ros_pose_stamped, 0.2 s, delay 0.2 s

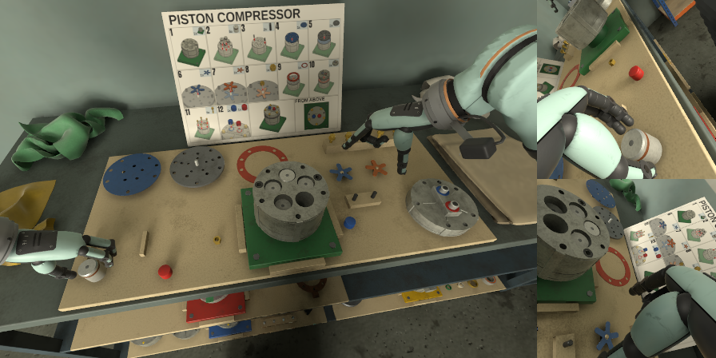R 500 -187 153, 0 0 -100, 59 80 0, 61, tips 13 -10 103, 13 89 104, 6 36 62. L 356 295 43, 0 0 -100, -39 92 0, 43, tips 13 -11 105, 18 -67 105, 3 -67 105. Base. Head -1 37. Camera 205 -1 460, 63 -1 -78, -2 -100 0
right_pose: {position: {x: 0.4998, y: -0.1868, z: 0.1532}, orientation: {x: 0.313, y: 0.950, z: 0.001, w: 0.001}}
right_gripper: {position: 0.0606}
right_thumb: {thumb_x: 0.0126, thumb_y: -0.0105, thumb_z: 0.1032}
right_index: {index_x: 0.0130, index_y: 0.0891, index_z: 0.1038}
right_middle: {middle_x: 0.0056, middle_y: 0.0362, middle_z: 0.0625}
left_pose: {position: {x: 0.3557, y: 0.2946, z: 0.0434}, orientation: {x: 0.200, y: -0.980, z: 0.000, w: 0.001}}
left_gripper: {position: 0.0434}
left_thumb: {thumb_x: 0.0129, thumb_y: -0.0114, thumb_z: 0.1045}
left_index: {index_x: 0.0177, index_y: -0.0674, index_z: 0.1053}
left_middle: {middle_x: 0.0035, middle_y: -0.0674, middle_z: 0.1048}
base: {forward: 0.0000, left: 0.0000, turn_left: 0.000}
head: {pan: -0.017, tilt: 0.646}

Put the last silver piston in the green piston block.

right_pose: {position: {x: 0.4999, y: -0.1866, z: 0.1531}, orientation: {x: 0.313, y: 0.950, z: 0.002, w: 0.001}}
right_gripper: {position: 0.0610}
right_thumb: {thumb_x: 0.0126, thumb_y: -0.0108, thumb_z: 0.1033}
right_index: {index_x: 0.0125, index_y: 0.0892, index_z: 0.1044}
right_middle: {middle_x: 0.0057, middle_y: 0.0362, middle_z: 0.0624}
left_pose: {position: {x: 0.3558, y: 0.2946, z: 0.0435}, orientation: {x: 0.200, y: -0.980, z: 0.000, w: 0.001}}
left_gripper: {position: 0.0296}
left_thumb: {thumb_x: 0.0129, thumb_y: -0.0191, thumb_z: 0.1046}
left_index: {index_x: 0.0177, index_y: -0.0590, index_z: 0.1053}
left_middle: {middle_x: 0.0035, middle_y: -0.0606, middle_z: 0.1058}
base: {forward: 0.0000, left: -0.0001, turn_left: 0.000}
